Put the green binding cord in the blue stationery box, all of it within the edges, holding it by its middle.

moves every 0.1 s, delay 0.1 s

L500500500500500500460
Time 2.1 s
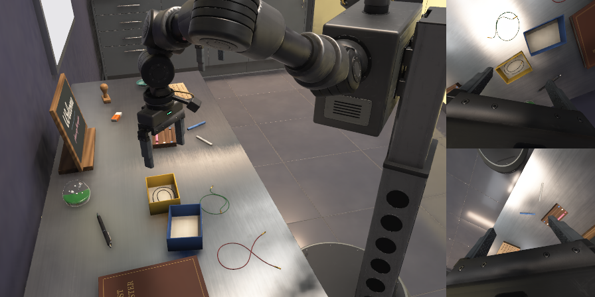C531 R488609562500600500448500415110e552525581 L462627452500600500448500415110e499536408

L507505500500504500460
L517514499500511500460
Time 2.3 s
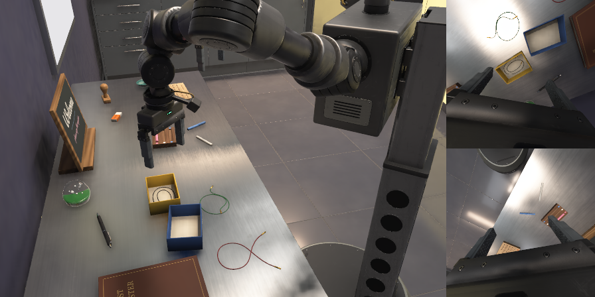C531 R488609562500600500448500415110e552525581 L462627452500600500448500415110e499536408

L528526498500519500460
L535536498500526500460
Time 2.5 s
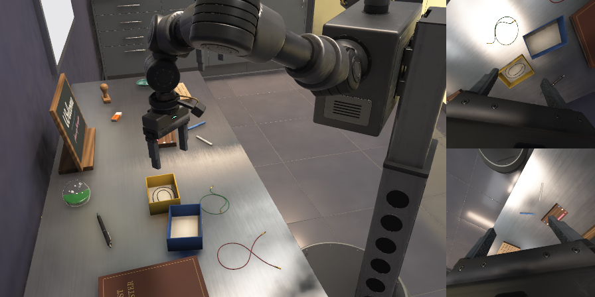C531 R488610562500600500448500415110e552525581 L466631452500600500440500420082e499537406

L537544498500529500460
L533547498500530500460
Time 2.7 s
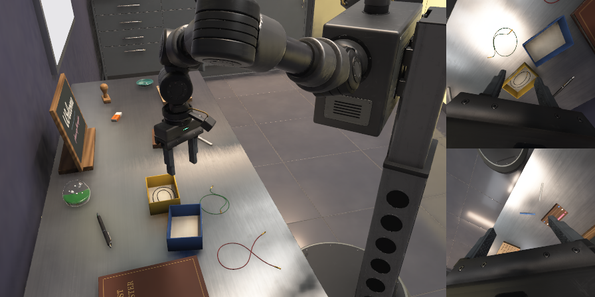C531 R488609562500600500448500415110e552525581 L473639452500600500426500433053e499542403

L524544498500525500470
L515536499500519500500
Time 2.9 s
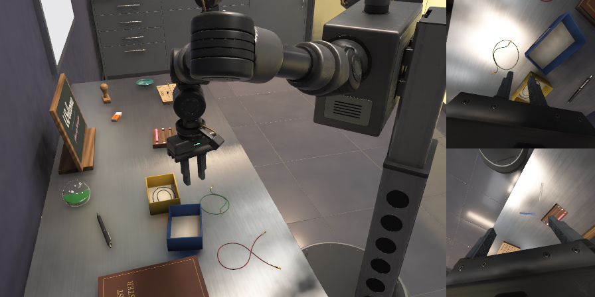C531 R488609562500600500448500415110e552525581 L479648451500600500414500449024e498547401

L508523500500511500500
L503510500500505500500
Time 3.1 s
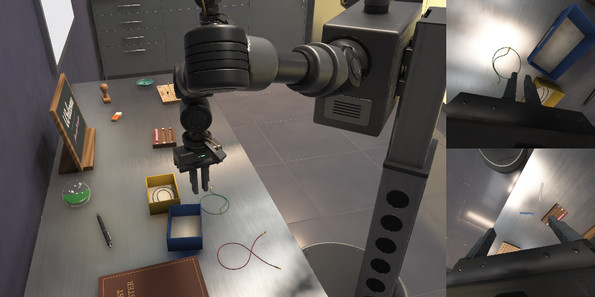C531 R488609562500600500448500415110e552525581 L482655451500600500408500460016e496552401

hold
hold
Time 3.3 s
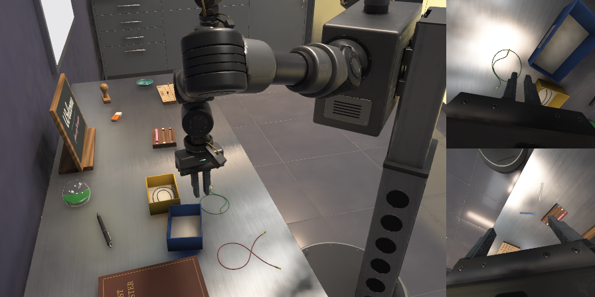C531 R488610562500600500448500415110e552525581 L482657451500600500408500462016e495554401

hold
L500511500500502499500
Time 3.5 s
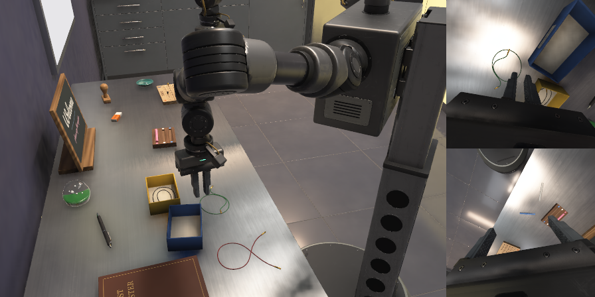C531 R488609562500600500448500415110e552525581 L482656451500600500408500462016e495554401

L500522499500504499500
L500528499500504500500
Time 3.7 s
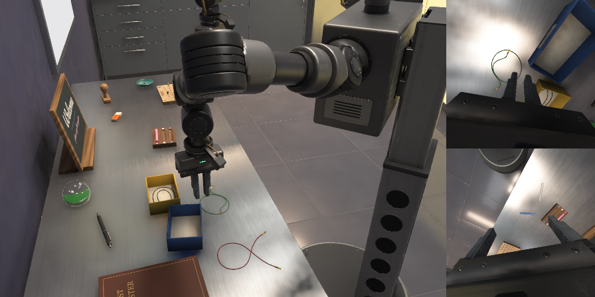C531 R488609562500600500448500415110e552525581 L482659451500600500407500464016e494554401

L500526499
L500519500
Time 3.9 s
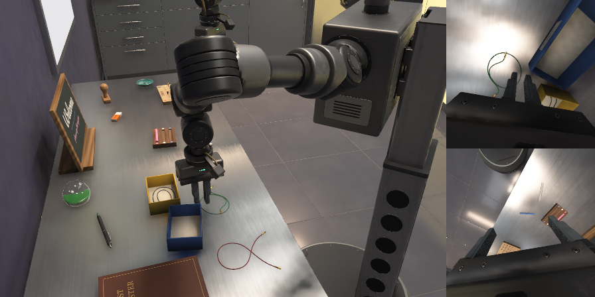C531 R488610562500600500448500415110e552525581 L482665450500600500406500466016e492557403

L500510500
L500504501
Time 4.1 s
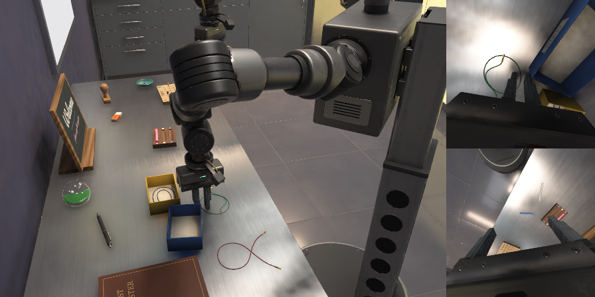C531 R488609562500600500448500415110e552525581 L482668450500600500406500466016e490560404

L500504501500500500496
hold
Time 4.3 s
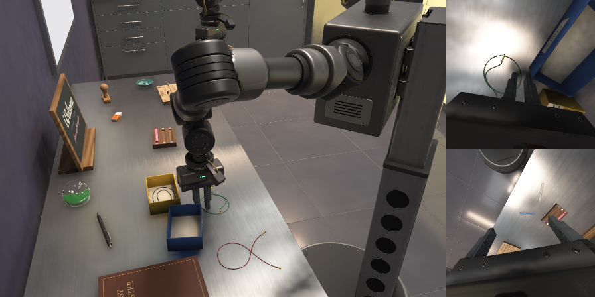C531 R489609562500600500448500415110e552525581 L482668450500600500406500466015e490560404

hold
L500504500500500500497
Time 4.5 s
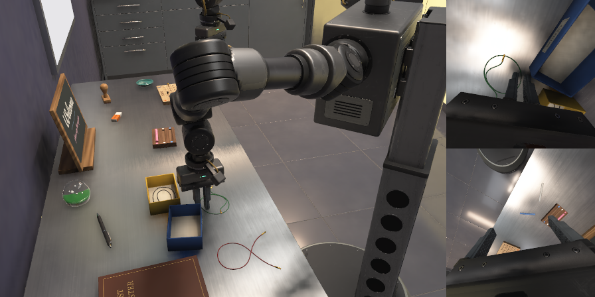C531 R488609562500600500448500415110e552525581 L482668450500600500406500466012e490560404

hold
L500504499500500500497
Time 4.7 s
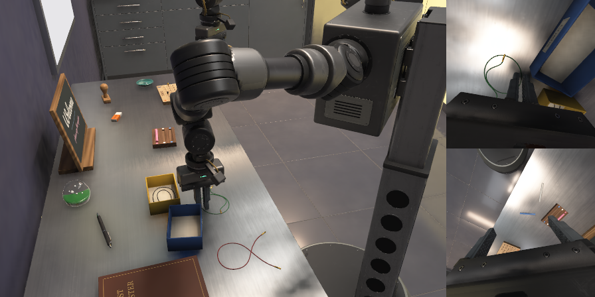C531 R489609562500600500448500415110e552525581 L482668451500600500406500466008e490560404

hold
L499504499500500499497
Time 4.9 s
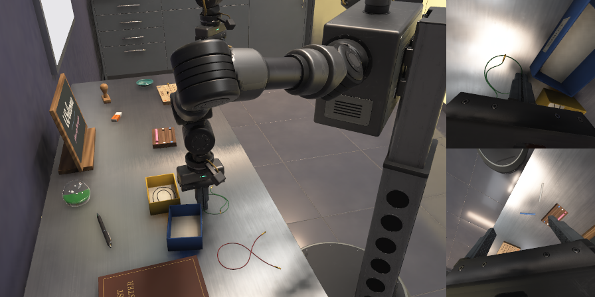C531 R489609562500600500448500415110e552525581 L482668451500600500406500466002e490560404

hold
hold
